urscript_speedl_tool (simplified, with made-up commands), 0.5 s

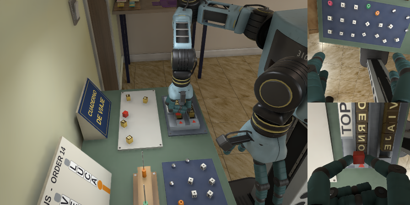R 81 557 646, -1 100 1, 100 1 8, 15, tips 18 -15 131, 19 16 132, -19 -19 81, -19 12 105. L 191 413 284, 0 100 0, -21 0 98, 112, tips 19 66 131, 19 -66 131, -19 -66 131, -19 66 131. Base. Camera 1504, -2 62 79, 100 3 0

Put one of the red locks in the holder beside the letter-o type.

right: speedl(in_tool([-0.002, 0.002, 0.000, 0.00, 0.00, 0.00]), a=5)
right: rq_move(255)
right: set_thumb([0.000, 0.000, 0.000])
right: set_index([0.000, 0.000, 0.000])
right: set_middle([0.000, 0.000, 0.000])
right: set_ring([0.000, 0.000, 0.000])
left: speedl(in_tool([0.000, 0.000, 0.000, 0.00, 0.00, 0.00]), a=5)
left: rq_move(0)
left: set_thumb([0.000, 0.000, 0.000])
left: set_index([0.000, 0.000, 0.000])
left: set_middle([0.000, 0.000, 0.000])
left: set_ring([0.000, 0.000, 0.000])
set_base([0.000, 0.000, 0.000])
